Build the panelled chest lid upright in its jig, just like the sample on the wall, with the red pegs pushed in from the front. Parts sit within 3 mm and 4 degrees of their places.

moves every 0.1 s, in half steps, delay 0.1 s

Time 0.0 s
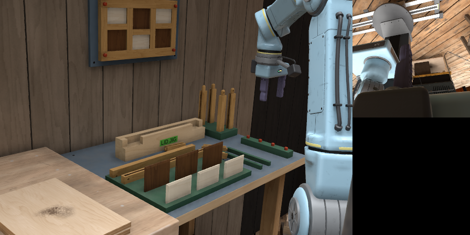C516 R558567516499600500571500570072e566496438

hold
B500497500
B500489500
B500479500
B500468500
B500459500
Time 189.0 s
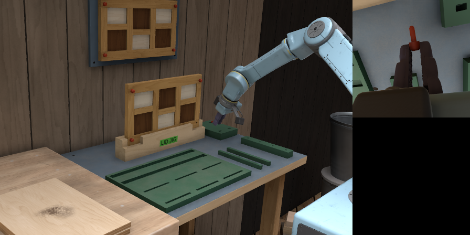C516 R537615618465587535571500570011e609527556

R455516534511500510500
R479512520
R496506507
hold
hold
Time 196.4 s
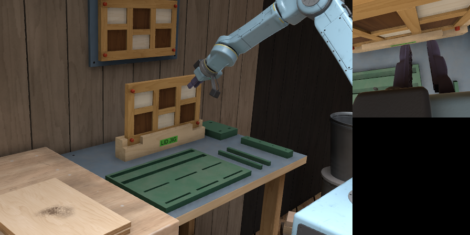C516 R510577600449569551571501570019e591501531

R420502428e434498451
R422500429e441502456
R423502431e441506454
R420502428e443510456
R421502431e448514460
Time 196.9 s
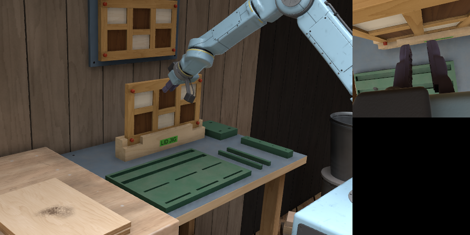C516 R489578581449569551571501570019e573500517

R423502438e450518467
R436504471e463528492
R451504503
R470502516
R484500510500500500500
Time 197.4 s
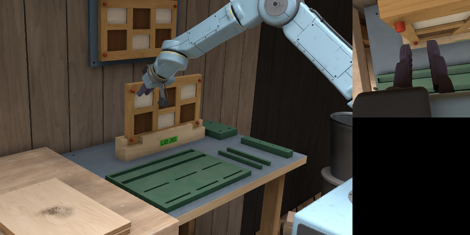C516 R470579570449570551571501570019e562507512

R491500508
R493500510
hold
hold
hold
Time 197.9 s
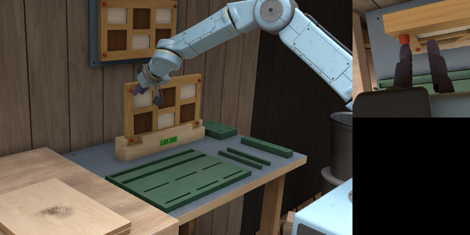C516 R467579572449570551571501570019e561510515

R501500498
R503500497
R503500497
R506500496
R516496482
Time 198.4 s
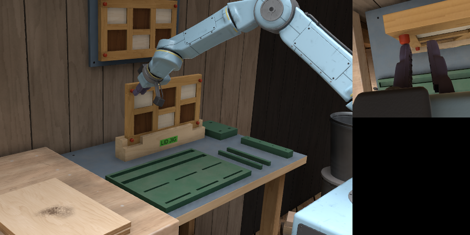C516 R468579571449570551571501570019e561509514

R531490468500500500506
R544478453
R554470444500500500516
R557460441
R553456446501500498521
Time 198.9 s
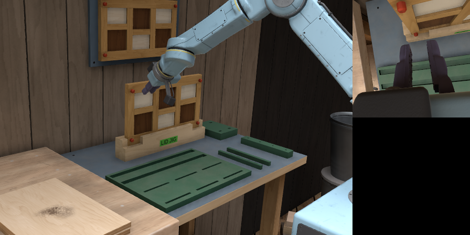C516 R477575562449569551571501570019e566498503

R541464458
R529474469
R514486483
hold
hold
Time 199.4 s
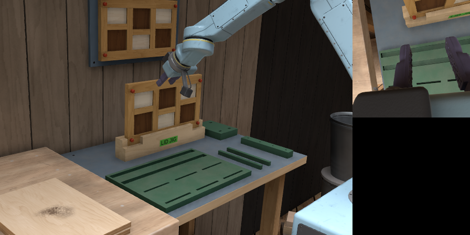C516 R487566551449569551571500570040e574488494

hold
hold
hold
hold
hold
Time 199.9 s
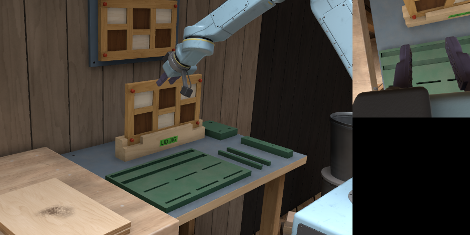C516 R487566552449570551571500570040e574488494

hold
hold
hold
hold
hold
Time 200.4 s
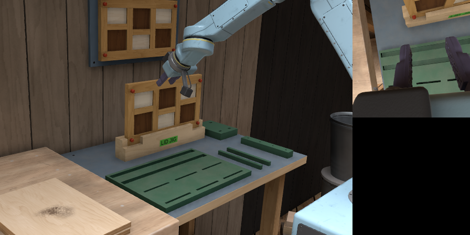C516 R487566552449570551571500570040e574488494

done
